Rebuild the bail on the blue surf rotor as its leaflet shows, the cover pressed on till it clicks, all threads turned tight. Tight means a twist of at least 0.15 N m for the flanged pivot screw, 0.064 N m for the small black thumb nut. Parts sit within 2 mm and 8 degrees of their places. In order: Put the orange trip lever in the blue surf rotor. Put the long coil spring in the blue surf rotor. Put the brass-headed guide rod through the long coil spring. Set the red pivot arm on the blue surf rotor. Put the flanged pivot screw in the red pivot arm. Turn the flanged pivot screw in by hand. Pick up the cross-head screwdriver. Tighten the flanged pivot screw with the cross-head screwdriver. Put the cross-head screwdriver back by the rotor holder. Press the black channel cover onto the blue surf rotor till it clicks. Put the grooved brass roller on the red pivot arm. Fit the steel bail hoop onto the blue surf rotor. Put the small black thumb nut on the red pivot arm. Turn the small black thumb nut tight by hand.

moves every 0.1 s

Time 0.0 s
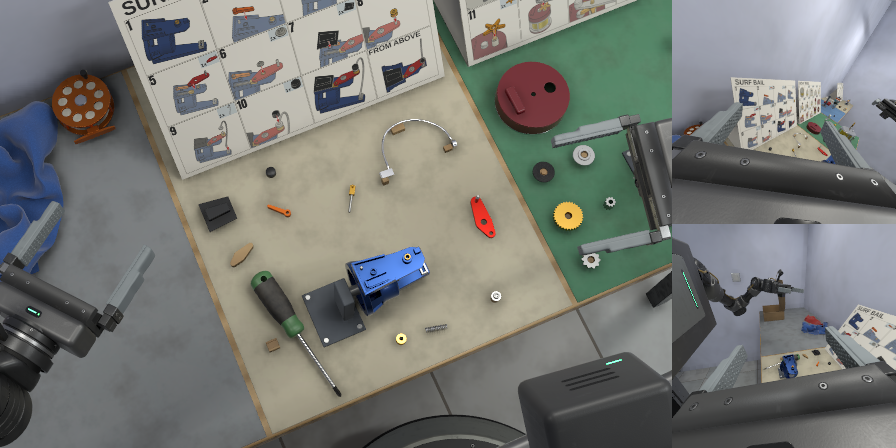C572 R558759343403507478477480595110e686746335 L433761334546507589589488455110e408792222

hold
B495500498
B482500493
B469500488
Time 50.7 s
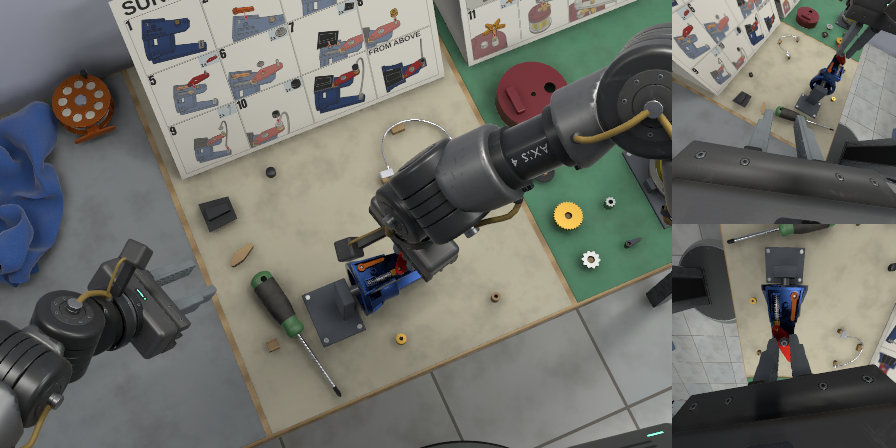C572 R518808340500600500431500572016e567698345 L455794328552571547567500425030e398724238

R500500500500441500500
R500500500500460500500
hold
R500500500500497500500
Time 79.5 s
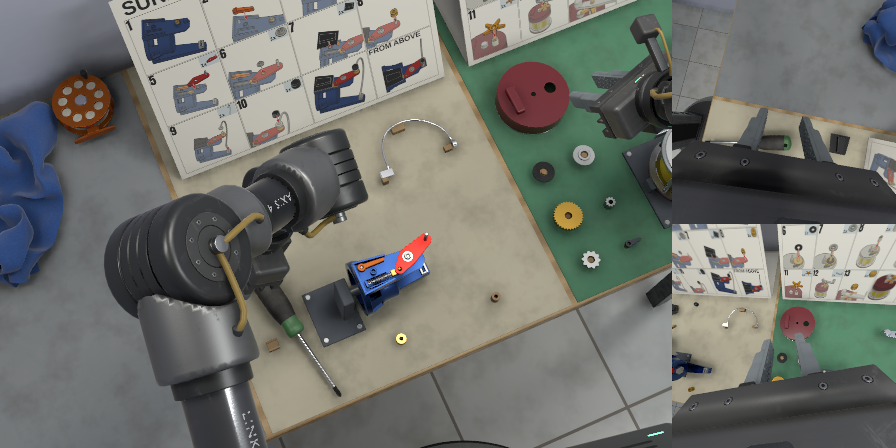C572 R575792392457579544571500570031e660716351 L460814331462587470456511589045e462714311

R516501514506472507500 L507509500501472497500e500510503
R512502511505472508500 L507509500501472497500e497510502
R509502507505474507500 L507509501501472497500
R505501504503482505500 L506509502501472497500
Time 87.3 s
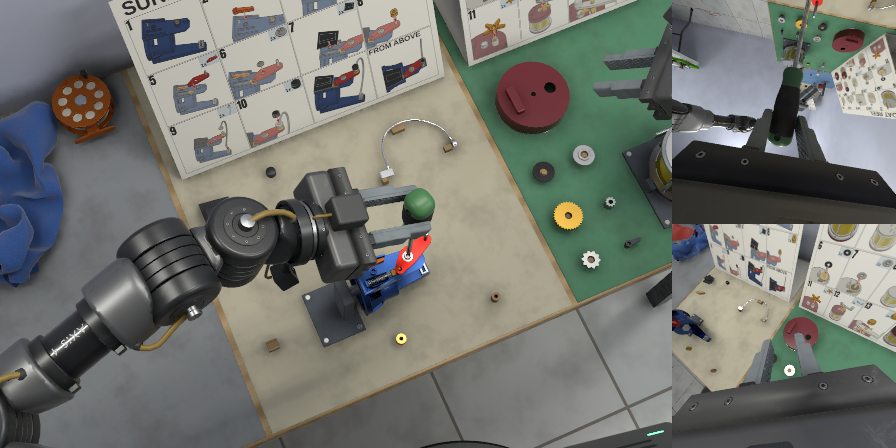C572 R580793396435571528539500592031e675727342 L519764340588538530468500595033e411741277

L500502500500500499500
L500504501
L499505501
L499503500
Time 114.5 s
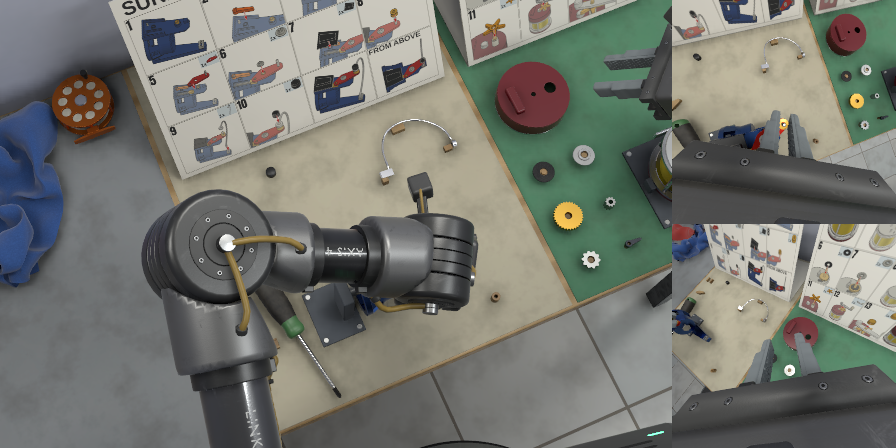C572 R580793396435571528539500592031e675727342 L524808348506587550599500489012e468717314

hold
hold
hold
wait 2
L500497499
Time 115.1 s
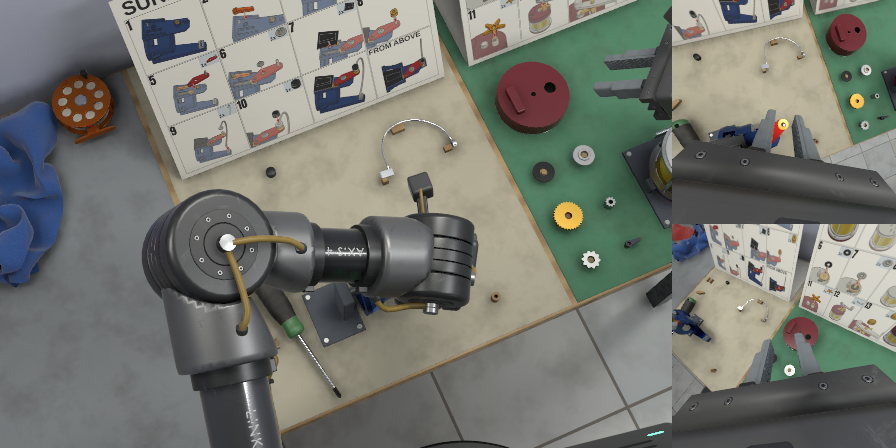C572 R580793396435571528539500592031e675727342 L524808348506587550599500489024e468717314

L499493499
L499487498
L499482498
L497484506501502501500
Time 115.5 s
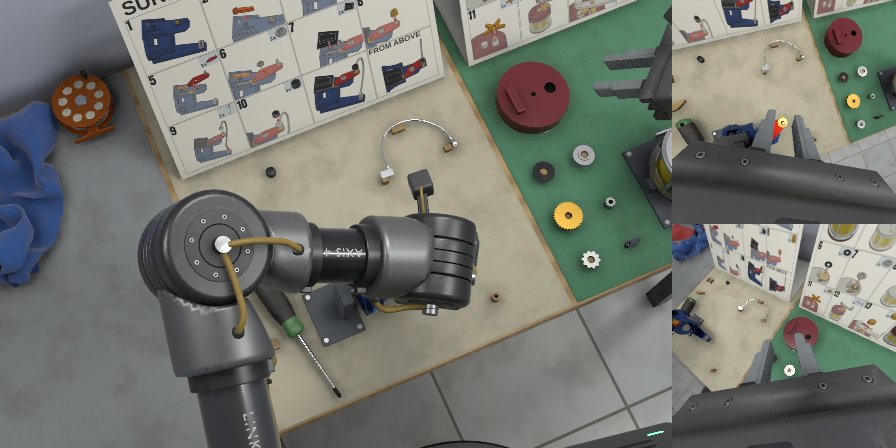C572 R580793396435571528539500592031e675727342 L524804347506587550599500489024e467713312

L493491522504505502500
L489502537507508502491e483510498
L485510548509509502500
L483514553509509502500
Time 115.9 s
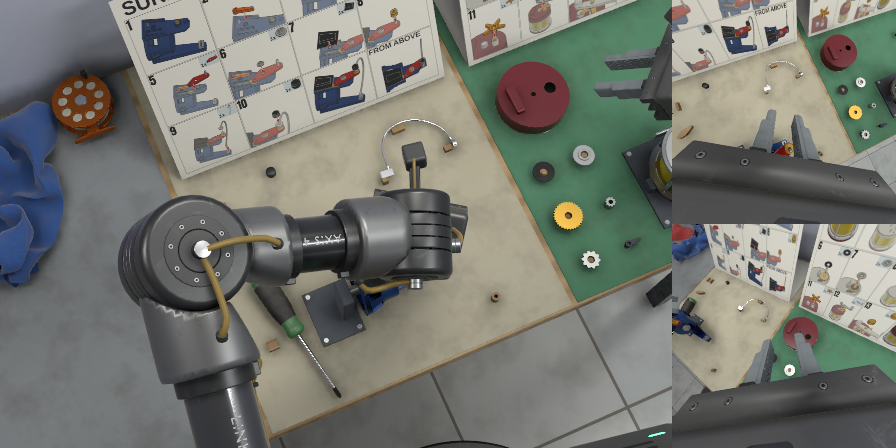C572 R580793396435571528539500592031e675727342 L521803360508583555598504480016e462715312

L483517555509509501500
L484518553509510501500
L485519552509510501500e488528500
L488518546509509501500e494525501
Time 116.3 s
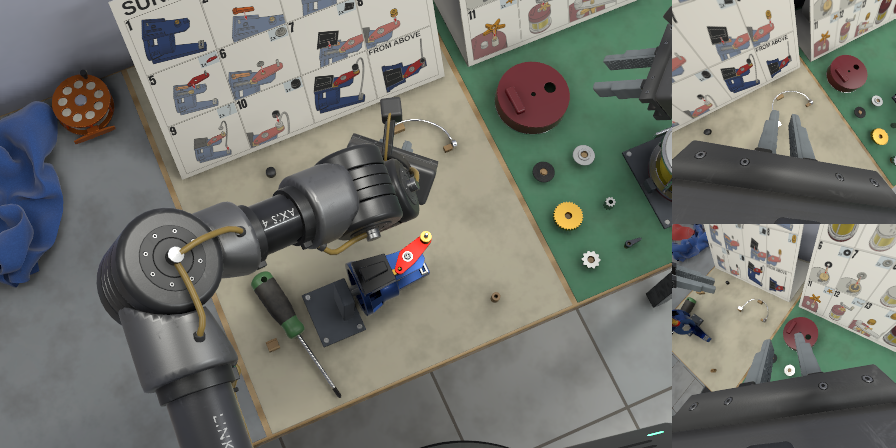C572 R580793396435571528539500592031e675727342 L514810381514576563594509468015e455727312

L491517537509508500500e496522501
L494513524507506500500e497518501
L497507512e498511500
hold
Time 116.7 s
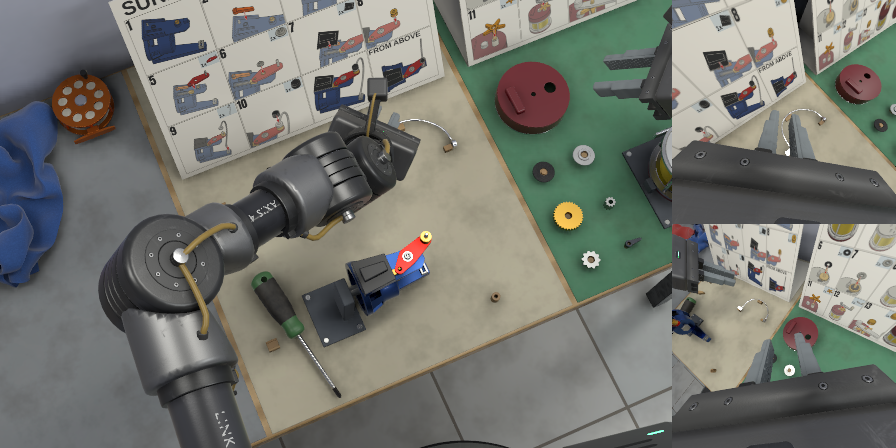C572 R580793396435571528539500592031e675727342 L511815392519571568592512462015e454734312

hold
hold
R500500500
R500505500e500504500 L500505499e500505500
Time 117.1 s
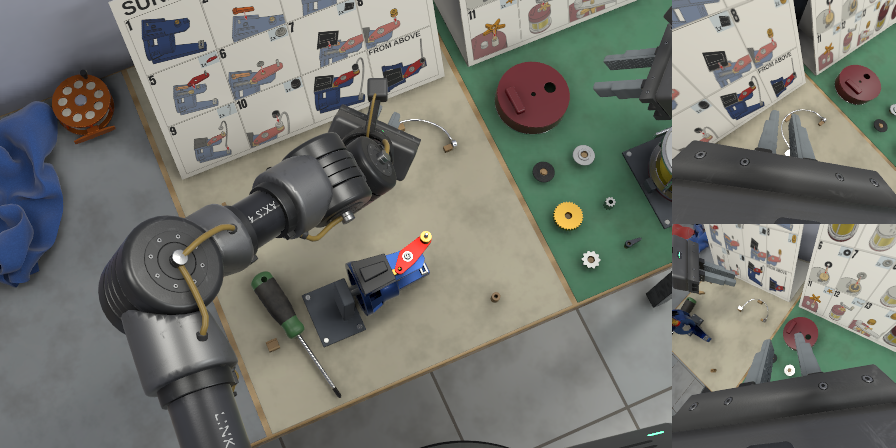C572 R580793396435571528539500592031e675727342 L512815392519571568592512462015e454734312

R500513500e500512500 L500513499e500513500
R500522500e500521500 L500522500e500522500
R499527500e500526500 L500527501e500526500
R499528500e500527500 L500528500e500528500
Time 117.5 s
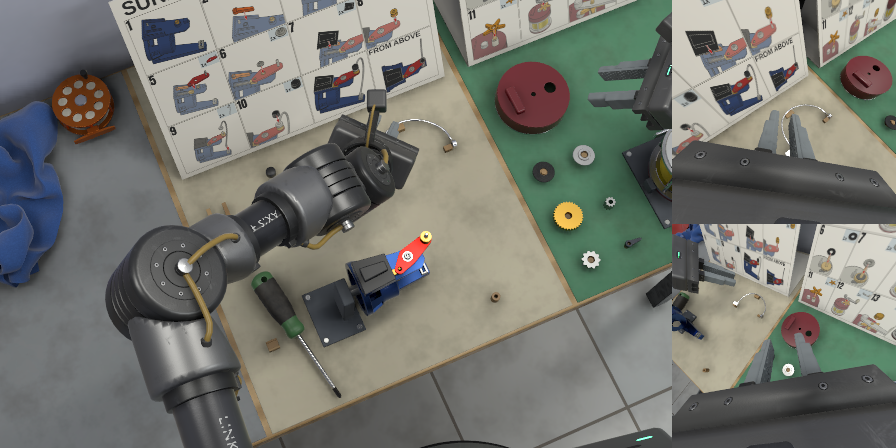C572 R580802396435571528539500592031e675734342 L512824392519571568592512462015e454742312

R500524500e500525500 L499525500e500525500
R500517500e501520499 L499518499e499519500
R500508500
hold
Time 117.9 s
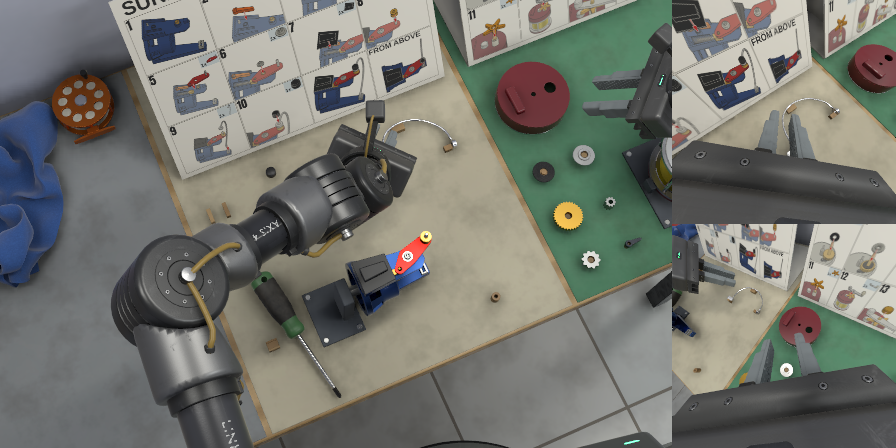C572 R580808396435571528539500592031e675742342 L511830392519571568592512462015e454749312

R500500499
hold
hold
hold
L501508504
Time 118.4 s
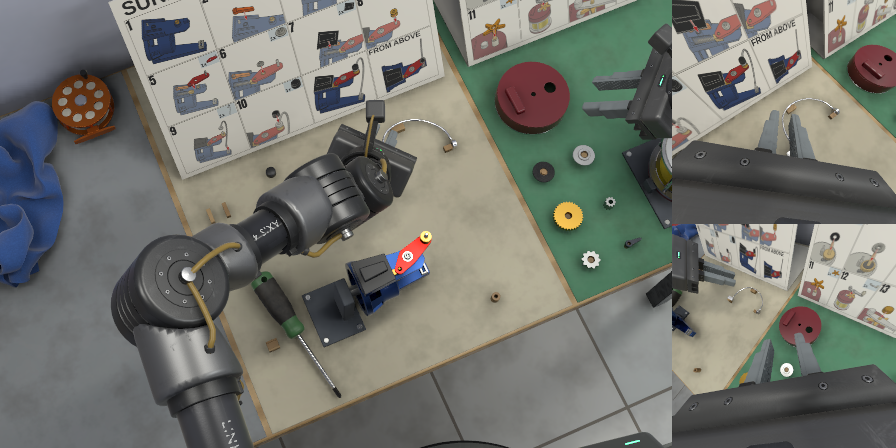C572 R580808396435571528539500592031e675742342 L511830392519571568592512462015e454749312

L502516508
L503522510501500500500
L503521510
L503518508
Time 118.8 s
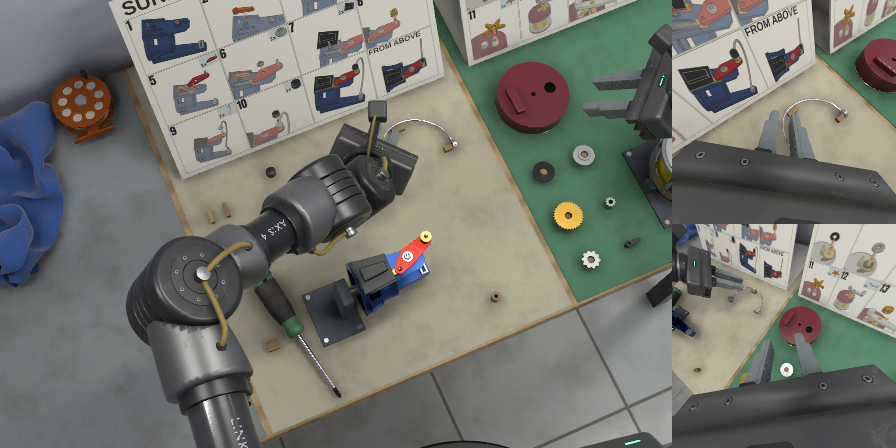C572 R580808396435571528539500592031e675742342 L513838395519570568592512462015e457756313

L501513505
L500507502
hold
hold
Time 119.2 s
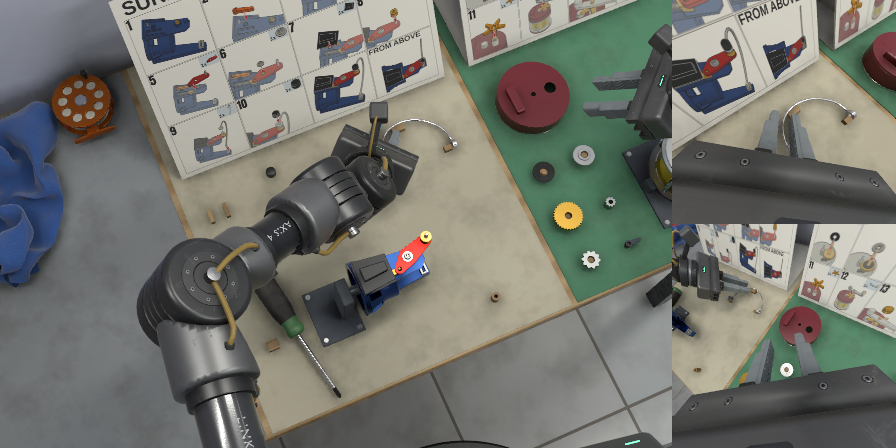C572 R580808396435571528539500592031e675742342 L513841397519570569592512462015e459759314

L500500500500500500485
hold
hold
hold
hold
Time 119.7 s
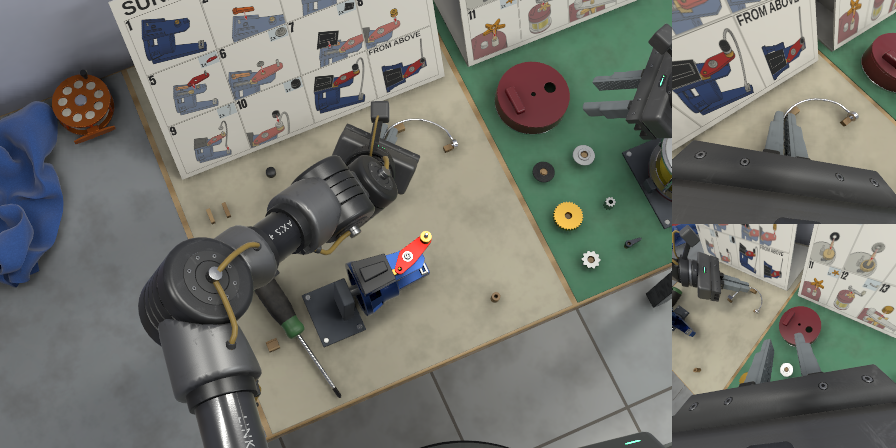C572 R580808396435571528539500592031e675742342 L513841397519570569592512462004e459759314

hold
hold
hold
hold
L498493499
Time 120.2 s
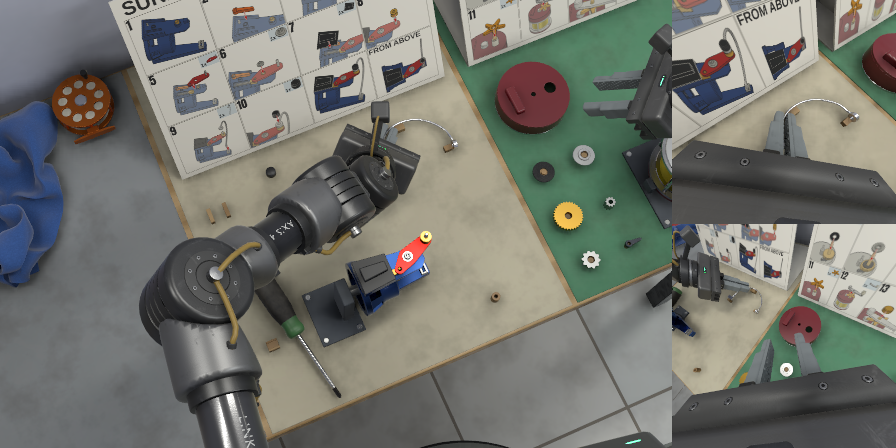C572 R580808396435571528539500592031e675742342 L513841397519570569592512462004e459759314

R498498499501500501500 L498487498500501499500
R488494497501497505500 L496478492498499492500
R476490493502494510487 L493472485496497484500
R461488489502491513500 L488467479495497478500
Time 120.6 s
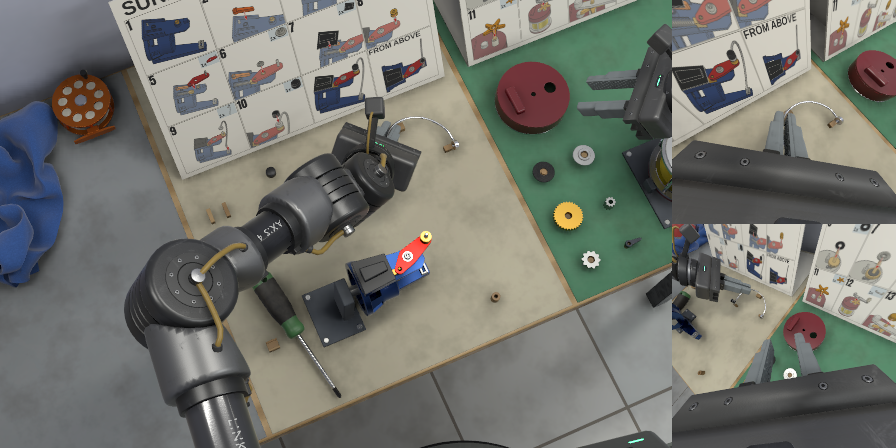C572 R576807395429566526536502593031e675743342 L514834395525569568593501464004e453756312

R450487486501489516500 L485464476495497476500
R444489485500489517500 L488464474495496474500
R445491485500489518500e476513520 L490464474496496474500e457497471
R445491485500489517500 L491465475496496475500e458501468
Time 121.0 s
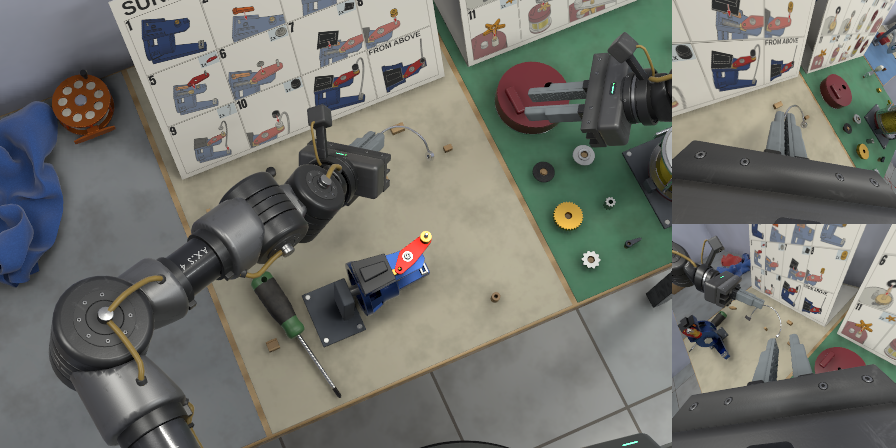C572 R555802390414549515521507598018e668748349 L508821385543562566590469470002e434754301

R444491484499489517500 L491464475497496474500e460506466
R443491484498489517500 L490467475497496474500e463512465
R444492484498489518500 L489471476498495474500e466514465
R449492486497490517500 L492478481498496476500
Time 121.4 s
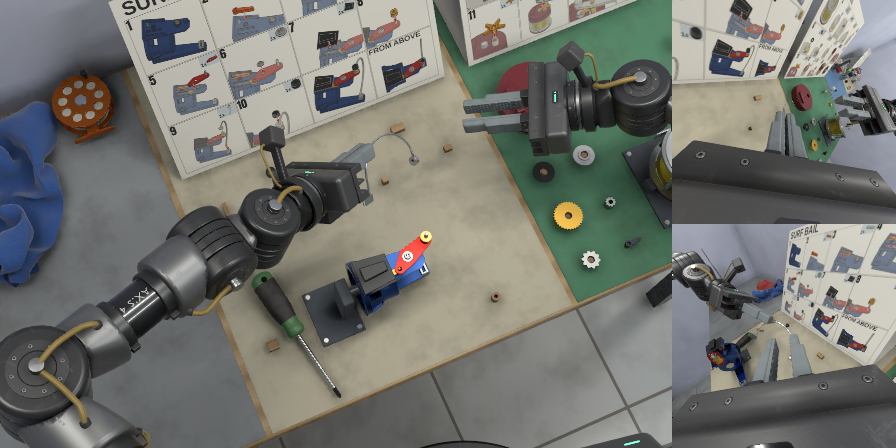C572 R533799384404528500504512599018e654755358 L505808376558547567576439477002e420757288

R456495487497490516500 L495486485498497478500
R467494491497492513500 L497491493499498486500
R477498493498494510500 L499498497500499494500
R488498496498497506500
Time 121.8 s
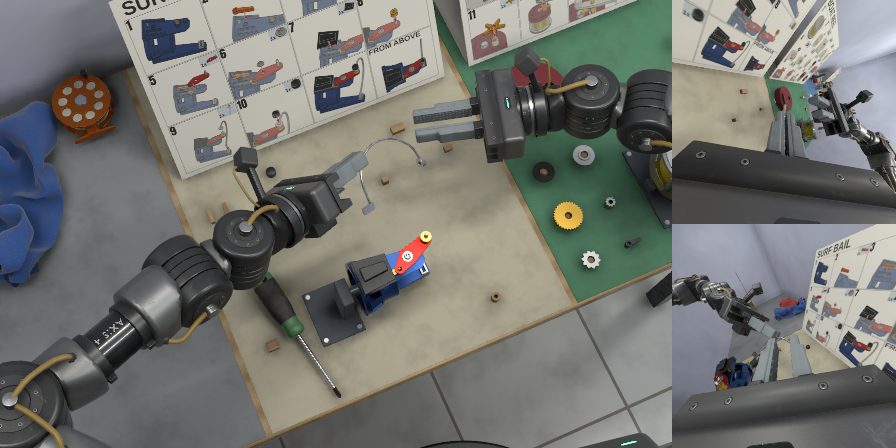C572 R519797379401510488490515598018e642765362 L503804372564536568563424481002e415763281

hold
L500500500500500500500
L500500499
hold
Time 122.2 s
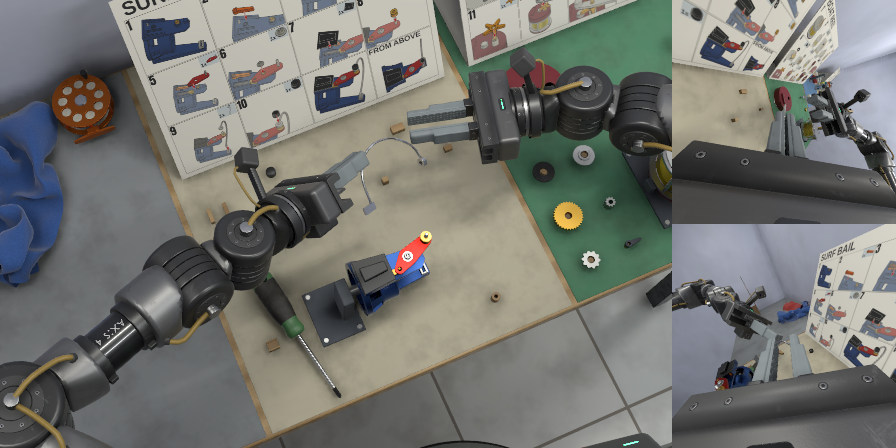C572 R518797379401508487489516598018e641766362 L503804372564535568562424481002e415763281

hold
hold
R512497501504498500500 L502493498507506495500
R523494501509496501500 L503486495514512490500
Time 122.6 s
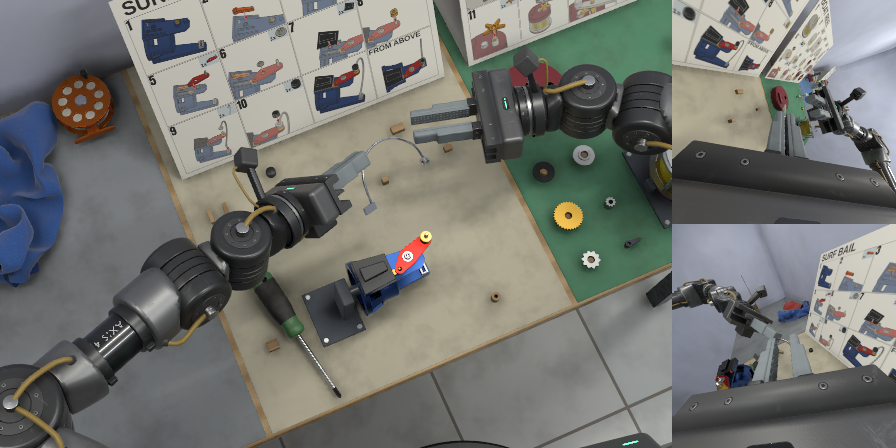C572 R521796379401508486487513598018e642766362 L504803371568530567559423474002e415764281

R528490501516493502500 L503483493519515487500
R525487498521490503500 L503481492520515486500
R520484498524488503500 L502481492520515486500
R514483497525488504500 L502482491520515486500
